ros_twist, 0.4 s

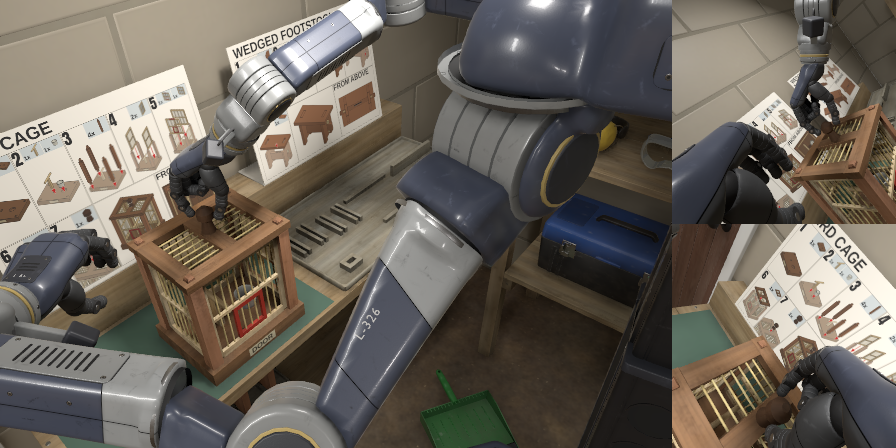R 550 147 268, 5 0 -100, 96 27 4, 18, tips 14 25 125, 19 71 125, 7 45 70, -10 42 62, -22 41 56. L 518 356 307, 25 -51 -82, -36 73 -57, 34, tips 15 -22 124, 21 -71 126, 4 -71 126, -13 -72 122, -28 -74 109. Base. Camera -2 604 751, 44 -66 -61, -85 -52 -5

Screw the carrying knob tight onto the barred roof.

right_twist: {linear: {x: 0.000, y: 0.000, z: 0.000}, angular: {x: 0.00, y: 0.00, z: 0.00}}
right_gripper: {position: 0.001}
right_thumb: {thumb_x: -0.012, thumb_y: 0.032, thumb_z: -0.002}
right_index: {index_x: 0.013, index_y: -0.029, index_z: -0.002}
right_middle: {middle_x: 0.000, middle_y: 0.000, middle_z: 0.000}
right_ring: {ring_x: 0.000, ring_y: 0.000, ring_z: 0.000}
right_little: {little_x: 0.000, little_y: 0.000, little_z: 0.000}
left_twist: {linear: {x: 0.000, y: 0.000, z: 0.000}, angular: {x: 0.00, y: 0.00, z: 0.00}}
left_gripper: {position: 0.035}
left_thumb: {thumb_x: 0.000, thumb_y: 0.000, thumb_z: 0.000}
left_index: {index_x: 0.000, index_y: 0.000, index_z: 0.000}
left_middle: {middle_x: 0.000, middle_y: 0.000, middle_z: 0.000}
left_ring: {ring_x: 0.000, ring_y: 0.000, ring_z: 0.000}
left_little: {little_x: 0.000, little_y: 0.000, little_z: 0.000}
cmd_vel: {linear: {x: 0.000, y: 0.000}, angular: {z: 0.000}}
